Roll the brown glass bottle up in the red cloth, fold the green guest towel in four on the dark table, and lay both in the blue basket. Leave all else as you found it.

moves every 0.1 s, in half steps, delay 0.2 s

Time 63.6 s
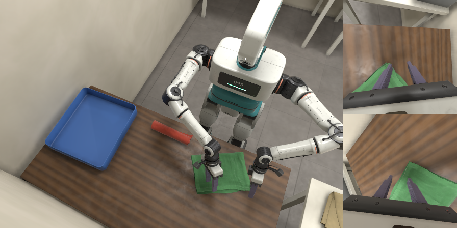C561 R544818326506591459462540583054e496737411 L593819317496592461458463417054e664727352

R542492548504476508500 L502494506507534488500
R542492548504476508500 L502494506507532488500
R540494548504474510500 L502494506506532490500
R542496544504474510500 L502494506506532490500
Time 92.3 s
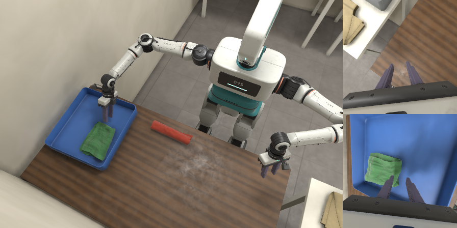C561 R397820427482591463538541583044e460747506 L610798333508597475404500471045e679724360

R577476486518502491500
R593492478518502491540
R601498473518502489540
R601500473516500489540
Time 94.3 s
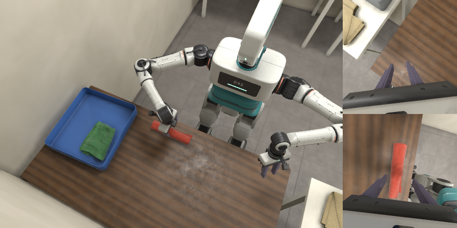C561 R494816407511597521546477586090e457751462 L610798333508597475404500471045e679723360

hold
hold
R498514502
R494532504
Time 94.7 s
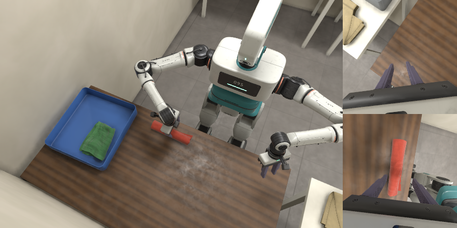C561 R496816406512597521546476585090e458751461 L610798333508597475404500471045e679723360

R492550506500498500500
R492562508500496500500
R496562506
R498552502500500500495
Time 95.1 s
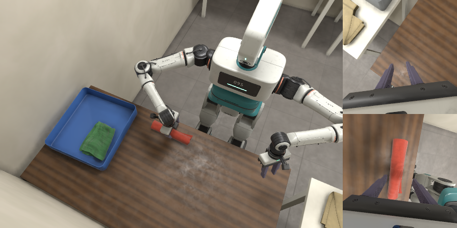C561 R495823407512597522545475586090e458754462 L610798333508597475404500471045e679723360

R500534500
R500520500
R500510500
hold
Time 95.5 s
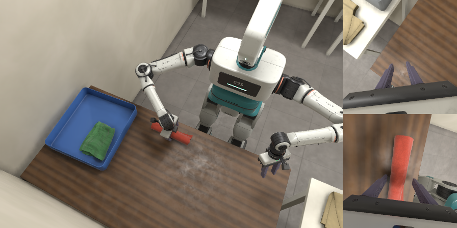C561 R495834408512597522544475586090e458758462 L610798333508597475404500471045e679723360

hold
R500500500500500500460
R500500500500500500460
R500500500500500500460
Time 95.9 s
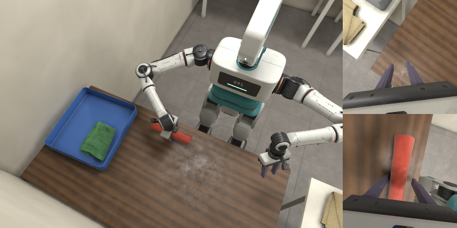C561 R495835408512597522545475586085e458758462 L610798333508597475404500471045e679723360

R500500500500500500460
R500500500500500500490
R500500500500500500490
R500500500500500500490
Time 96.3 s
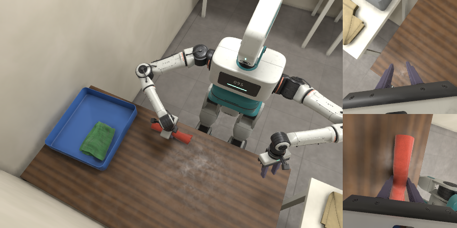C561 R495835408512597522545475586044e458758462 L610798333508597475404500471045e679723360

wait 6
R500490500
R498476502
R490452504
R482430507
R470420511498500500500
R457420518498500502500
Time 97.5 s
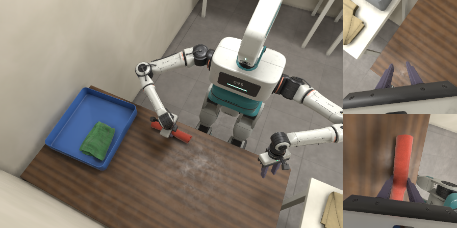C561 R494830409512597522545475586044e458756463 L610798333508597475404500471045e679723360

R443428525496500502500
R431442529496498502500
R420464536496498502500
R414480538494498502500
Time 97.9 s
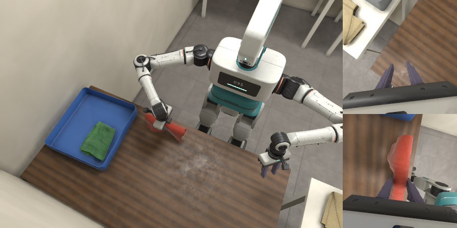C561 R485813412511598519545478587044e456750471 L610798333508597475404500471045e679723360

R410492542494498504500e503488562
R408498544494498504500e505488560
R408500544494498504500
R408502544494498504500
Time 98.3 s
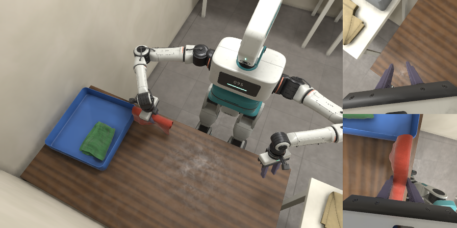C561 R466808421509598515544482588044e456747485 L610798333508597475404500471045e679723360

R408500542494498504500
R408500544494496504500
R406500544494496504500
R406500544494498504500
